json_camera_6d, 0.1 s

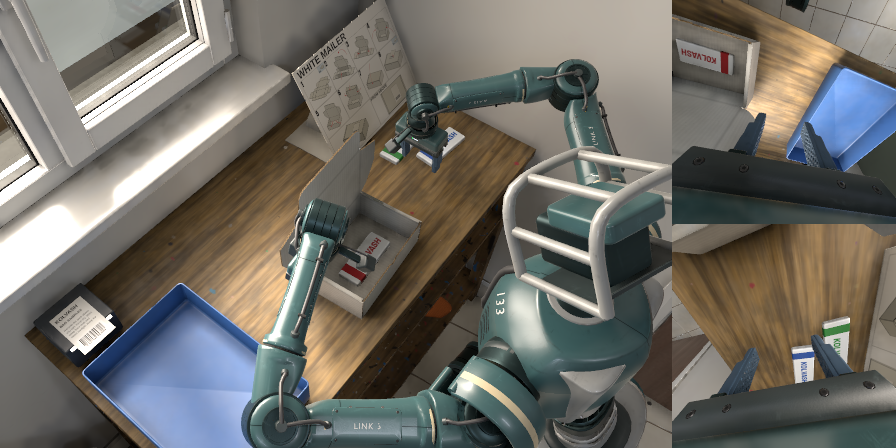R 200 -154 1442, 11 47 88, -78 -50 36, 73. L -49 102 1110, -16 51 85, -52 69 -51, 50. Base. Camera 1185, 0 -59 -81
{"right": {"position": [0.200, -0.154, 1.442], "rotation": [-0.611, 0.727, -0.312, -0.784, -0.503, 0.364], "gripper": 0.073}, "left": {"position": [-0.049, 0.102, 1.110], "rotation": [0.840, 0.520, -0.155, -0.519, 0.687, -0.508], "gripper": 0.050}, "base": [0.000, 0.000, 0.000]}

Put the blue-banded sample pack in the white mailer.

{"right": {"position": [0.224, -0.188, 1.475], "rotation": [-0.645, 0.707, -0.290, -0.756, -0.533, 0.379], "gripper": 0.073}, "left": {"position": [-0.049, 0.102, 1.110], "rotation": [0.840, 0.520, -0.156, -0.519, 0.687, -0.509], "gripper": 0.050}, "base": [0.000, 0.000, 0.000]}
